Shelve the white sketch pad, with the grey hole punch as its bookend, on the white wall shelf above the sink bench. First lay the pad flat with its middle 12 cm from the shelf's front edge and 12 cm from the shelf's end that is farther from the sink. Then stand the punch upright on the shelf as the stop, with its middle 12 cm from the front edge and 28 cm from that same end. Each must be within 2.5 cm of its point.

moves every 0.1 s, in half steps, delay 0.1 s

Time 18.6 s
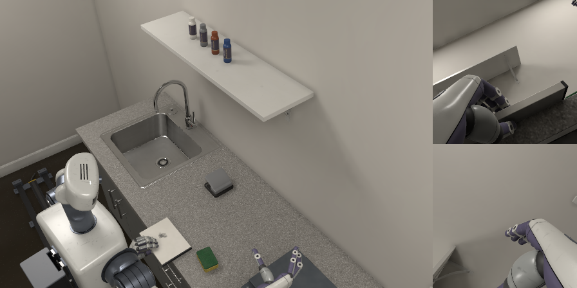C542 R534757420499489599600502502096t515488623i521606624m504606625r487607622l472604602e470835360 L419890517595507531493600498009t515465625i521442625m504441625r488442622l472444610e328848528

L500500500t505465482i499520491m501511495r501506497l501504499
L500488500m501511495r501505498
L500472500499500498500t504465482
L502454499501498497500m500509496r500503499
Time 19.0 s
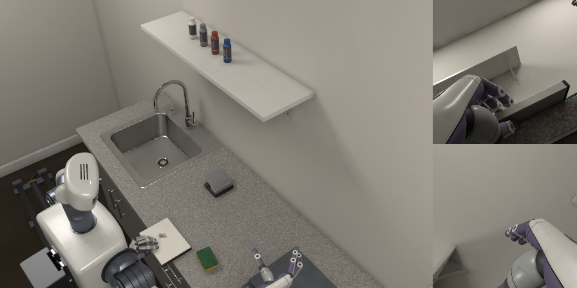C542 R534757420499489599600502502096t515488623i521606624m504606625r487607622l472604602e470835360 L419887517595507531493600498006t517466624i529445625m504445624r488445621l473446609e326847529

L504442500504498498500t502463481
L507426501505496498500i490518491m500508496
L510416502507492497500
L519406502509488496500i490519490l501503499
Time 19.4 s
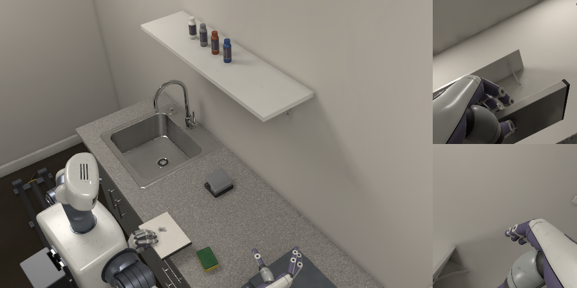C542 R534757420499489599600502502096t515488623i521606624m504606625r487607622l472604602e470835360 L421873518594505535494600501006t518466624i530446625m504445625r488445621l473446610e321842534

L526402504511484495500
L535398504513480494500i491521489l502503499
L541398503513476494500
L547400503513474494500
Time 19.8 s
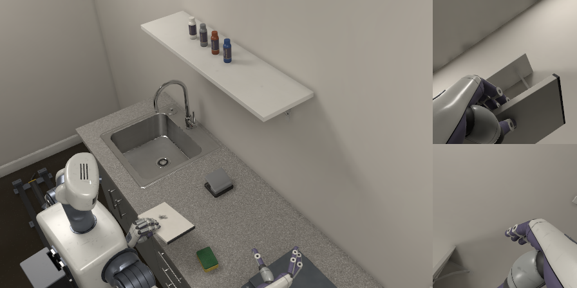C542 R534757420499489599600502502096t515488623i521606624m504606625r487607622l472604602e470835360 L426854519589501546496600508005t517463623i523441626m503445625r488446620l474448609e319840536

L551404501514474496500
L554406502514474496500t501467483m501509496r500501500l500500499
L555406501514474496500
L557406500514474498500
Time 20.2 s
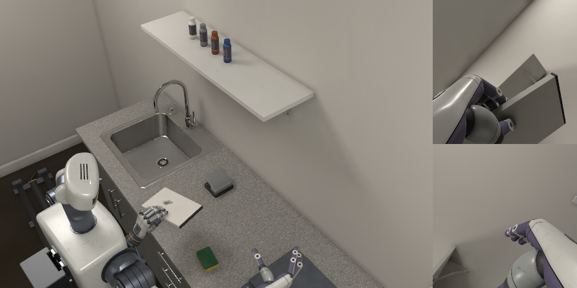C542 R534757420499489599600502502096t515488623i521606624m504606625r487607622l472604602e470835360 L438831520577493564495599516005t517463623i522441626m503444625r488446621l474447608e326846531

L556406499513476499500i497525488l500499500
L556404499513480499500
L554406498511484500500
L552404498511488500500
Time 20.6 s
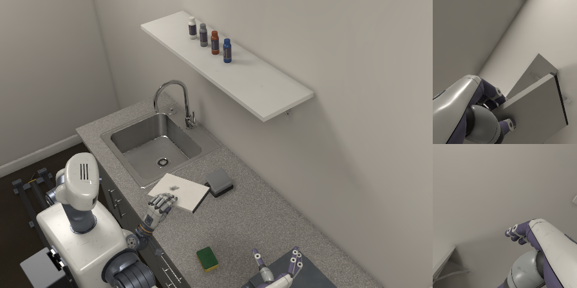C542 R534757420499489599600502502096t515488623i521606624m504606625r487607622l472604602e470835360 L448813521567488573493597523005t517463623i522441626m503444625r488446621l474446608e337852527

L550406499511490500500m502510495l499499500e581516490
L548402500508494499500
L546402499508498499500
L544400500509502500500
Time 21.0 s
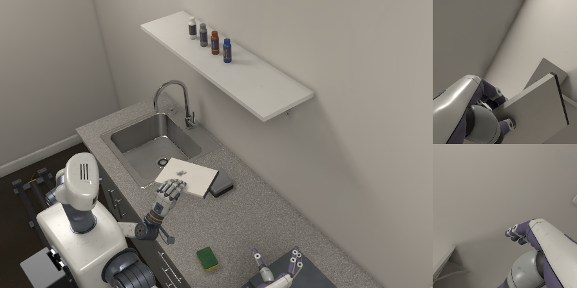C542 R534757420499489599600502502096t515488623i521606624m504606625r487607622l472604602e470835360 L459793521562483577491596528005t517463623i522441626m505444626r488446621l473445608e354856523

L540400501507506501500t500467484m500510495e584492506
L537396503504510500500e589474536
L536396506502514499500e591452564
L535398508500518500500e584440574
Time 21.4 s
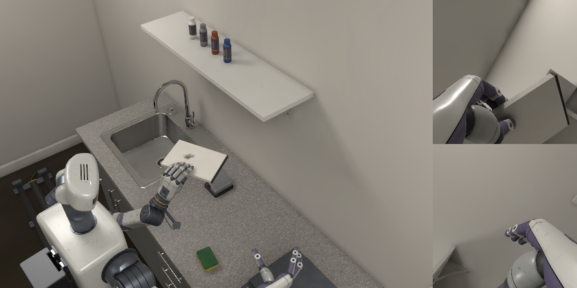C542 R534757420499489599600502502096t515488623i521606624m504606625r487607622l472604602e470835360 L467771521565481573492595532006t516463623i522441626m505444626r488446621l473445608e372854524

L531398510499522498500e577434568
L529394511497526499500e568424572
L526394514496530500500e557416573
L524394520496534500500e542412573
